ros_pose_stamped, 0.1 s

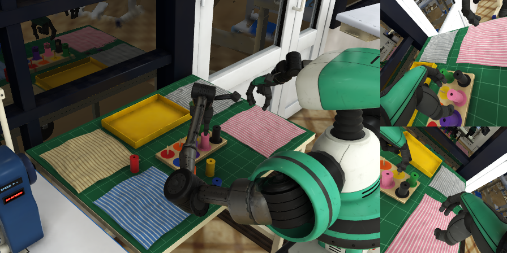R 511 -262 950, -1 0 -100, 100 1 -1, 38, tips 15 20 124, 24 73 125, 7 73 125, -10 41 66, -22 39 60. L 574 -60 910, -3 -2 -100, -74 68 1, 51, tips 14 -14 125, 24 -80 125, 6 -80 126, -10 -40 66, -21 -40 59. Base. Camera -272 853 1764, 58 -58 -57, -68 -73 4
right_pose: {position: {x: 0.5108, y: -0.2620, z: 0.9499}, orientation: {x: -0.704, y: -0.710, z: 0.004, w: 0.002}}
right_gripper: {position: 0.0381}
right_thumb: {thumb_x: 0.0145, thumb_y: 0.0201, thumb_z: 0.1242}
right_index: {index_x: 0.0241, index_y: 0.0734, index_z: 0.1251}
right_middle: {middle_x: 0.0066, middle_y: 0.0728, middle_z: 0.1254}
right_ring: {ring_x: -0.0098, ring_y: 0.0406, ring_z: 0.0660}
right_little: {little_x: -0.0217, little_y: 0.0387, little_z: 0.0599}
left_pose: {position: {x: 0.5738, y: -0.0601, z: 0.9103}, orientation: {x: 0.403, y: -0.915, z: 0.004, w: 0.017}}
left_gripper: {position: 0.0512}
left_thumb: {thumb_x: 0.0145, thumb_y: -0.0138, thumb_z: 0.1246}
left_index: {index_x: 0.0238, index_y: -0.0798, index_z: 0.1252}
left_middle: {middle_x: 0.0059, middle_y: -0.0802, middle_z: 0.1256}
left_ring: {ring_x: -0.0099, ring_y: -0.0404, ring_z: 0.0661}
left_little: {little_x: -0.0210, little_y: -0.0395, little_z: 0.0590}
base: {forward: 0.0000, left: 0.0000, turn_left: 0.000}

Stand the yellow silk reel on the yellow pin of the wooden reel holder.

right_pose: {position: {x: 0.5107, y: -0.2617, z: 0.9500}, orientation: {x: -0.703, y: -0.711, z: 0.004, w: 0.001}}
right_gripper: {position: 0.0387}
right_thumb: {thumb_x: 0.0146, thumb_y: 0.0200, thumb_z: 0.1242}
right_index: {index_x: 0.0240, index_y: 0.0735, index_z: 0.1251}
right_middle: {middle_x: 0.0065, middle_y: 0.0734, middle_z: 0.1254}
right_ring: {ring_x: -0.0099, ring_y: 0.0407, ring_z: 0.0657}
right_little: {little_x: -0.0211, little_y: 0.0392, little_z: 0.0596}
left_pose: {position: {x: 0.5490, y: -0.0409, z: 0.9169}, orientation: {x: 0.417, y: -0.909, z: 0.001, w: 0.014}}
left_gripper: {position: 0.0513}
left_thumb: {thumb_x: 0.0146, thumb_y: -0.0141, thumb_z: 0.1246}
left_index: {index_x: 0.0238, index_y: -0.0793, index_z: 0.1252}
left_middle: {middle_x: 0.0058, middle_y: -0.0798, middle_z: 0.1256}
left_little: {little_x: -0.0215, little_y: -0.0395, little_z: 0.0584}
base: {forward: 0.0000, left: 0.0001, turn_left: 0.000}
